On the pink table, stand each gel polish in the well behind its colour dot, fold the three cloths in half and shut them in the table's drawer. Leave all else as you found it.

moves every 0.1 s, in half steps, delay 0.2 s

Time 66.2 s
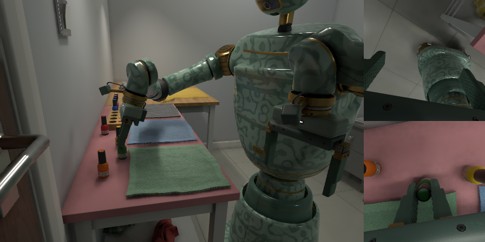C519 R455568398468594490470500596019e476540472 L556555338500600500448500585110e614509297

R501498502500500500497
R500498500500500500497
R500498500500500500497
R502498499500500500497
R503498501500500500497
R501486502500500500497
R501464502500500500497
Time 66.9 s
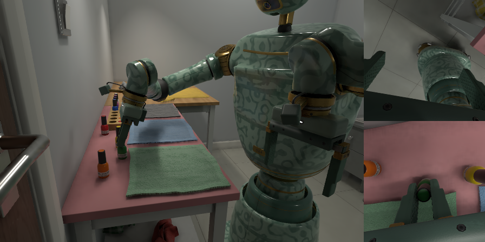C519 R455568398468594490470500596018e476540473 L556555338500600500448500585110e614509297

R500438500500500500497
R500414500498500501497
R496408512500500500497e482434503
R491420532500502500497e485442521
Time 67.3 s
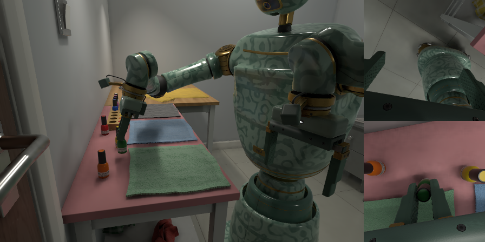C519 R455558398468594490470500596018e473531472 L556555338500600500448500585110e614509297

R484444556500502500497e489460548
R473474579500502500497e496486572
R468494592500502500497e505504582
R467500597502502499497e511508586
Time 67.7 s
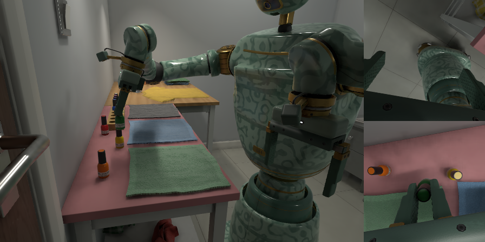C519 R452544407467594490471500596018e471522481 L556555338500600500448500585110e614509297

R469500596502502499497e515508582
R469498596500502500497
R467498595500502500497
R467500597502504499497
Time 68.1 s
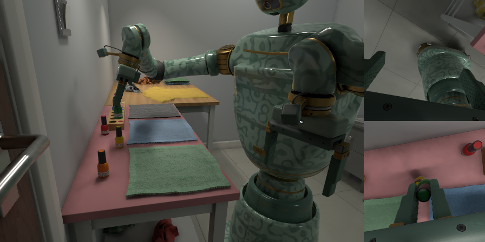C519 R446544425467594490472500596018e473524495 L556555338500600500448500585110e614509297

R467500597502504499497e530504570
R467498595500502500497
R467498595500502500500
R469498596500502500497
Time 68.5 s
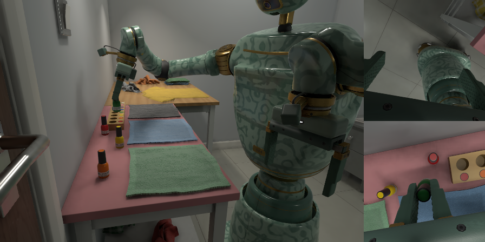C519 R438544448468594491474501597018e481525515 L556555338500600500448500585110e614509297

R469498596503502501497
R467498595503502501497e535486551
R467496595500504500497e536484548
R467498597500504500497
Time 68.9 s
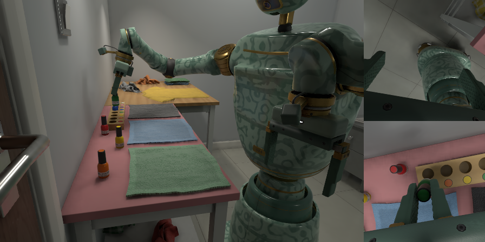C519 R431544469468594492476500597018e489522528 L556555338500600500448500585110e614509297

R469500594500502500497
R470506592500502500497
R476530570503502501497
R487564537503500501497
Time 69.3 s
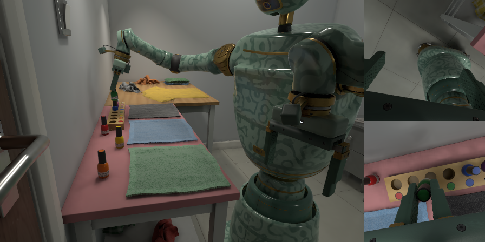C519 R424544490469595492478501597018e497515537 L556555338500600500448500585110e614509297

R494578513500500500497
R499564503500500500497
R502540499
R504516499
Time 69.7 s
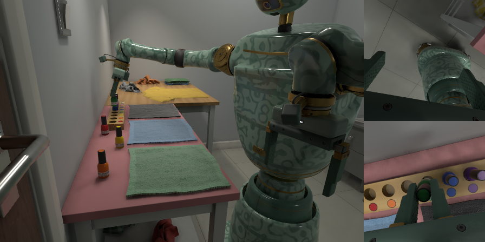C519 R421556497469595492478501598018e500511540 L556555338500600500448500585110e614509297

hold
hold
hold
R500500500
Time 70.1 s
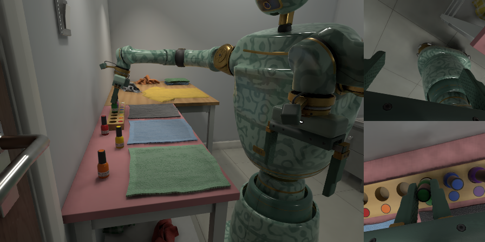C519 R422561497469595493478500598018e500511540 L556555338500600500448500585110e614509297

R498502501
R498502501
hold
hold
R502500499
